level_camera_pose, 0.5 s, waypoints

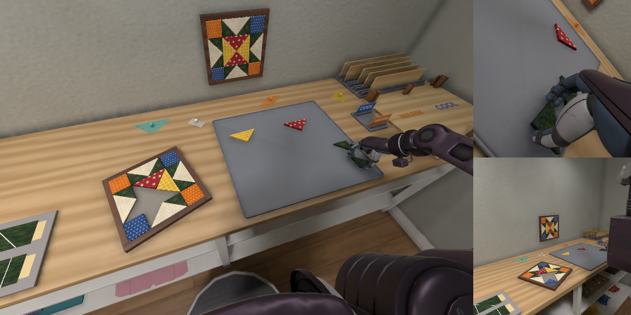R 407 494 379, 0 100 0, -50 0 87, 44, tips 13 10 105, 20 67 106, 5 67 105, -8 34 56, -18 33 50. Base. Head -17 52. Camera 518, 0 78 62, 100 0 0
R602623345500600500450500587044t500500500i500500500m500500500r500500500l500500500 B500500500 E500500

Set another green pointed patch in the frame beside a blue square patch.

R602619345500600500451500587028t500503500i500498500m500497500r500500498l501500498
